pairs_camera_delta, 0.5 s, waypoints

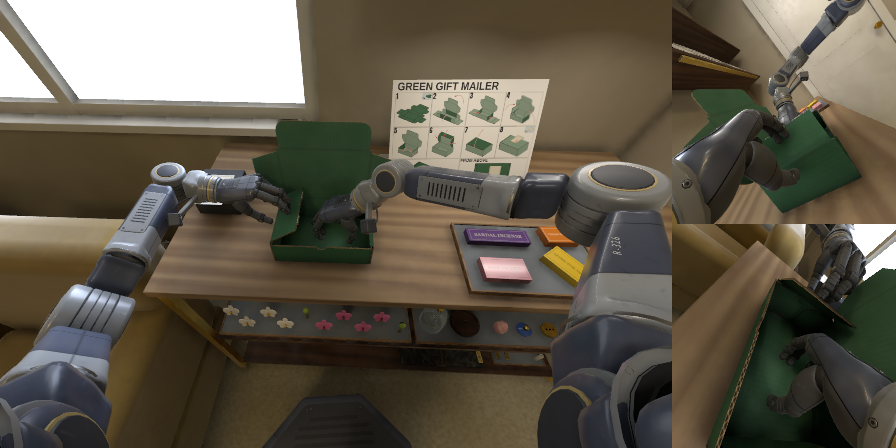R -2 32 680, 0 64 77, -97 -19 16, 58, tips 16 10 124, 24 84 125, 6 81 125, -10 41 64, -21 39 58. L -141 -24 630, 67 50 55, -74 42 53, 49, tips 15 -14 124, 24 -80 125, 6 -77 125, -10 -40 66, -21 -39 60. Base. Head -3 50. Camera 558, 0 -64 -76

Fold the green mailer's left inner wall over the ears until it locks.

R: position x=+3 y=+11 z=+10 rotation rx=-0.2 ry=-0.3 rz=-0.1 grip=-1 thumb thumb_x=+0 thumb_y=+1 thumb_z=+0 index index_x=+0 index_y=-1 index_z=+0 middle middle_x=+0 middle_y=+2 middle_z=+0 little little_x=+0 little_y=+0 little_z=+0 | L: position x=+14 y=+7 z=+11 rotation rx=+0.4 ry=-9.9 rz=+8.5 grip=+1 thumb thumb_x=-1 thumb_y=+0 thumb_z=+0 index index_x=+0 index_y=+1 index_z=+0 middle middle_x=+0 middle_y=-3 middle_z=+1 ring ring_x=+0 ring_y=+0 ring_z=+0 little little_x=+0 little_y=+0 little_z=+0 | base forward=+0 left=+0 turn_left=+0.0
